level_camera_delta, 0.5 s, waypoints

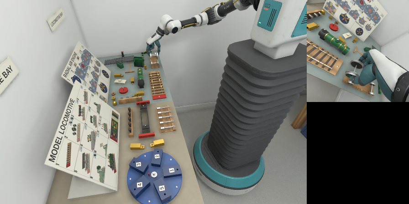R -44 574 1137, 0 100 0, -99 0 -12, 32, tips 15 14 124, 14 77 125, 6 45 63, -10 43 56, -22 42 51. Base. Camera 1553, -5 67 74, 100 8 0

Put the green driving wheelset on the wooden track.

R508514333500500500485t501523496i503478495m500500500r500500500l500500500
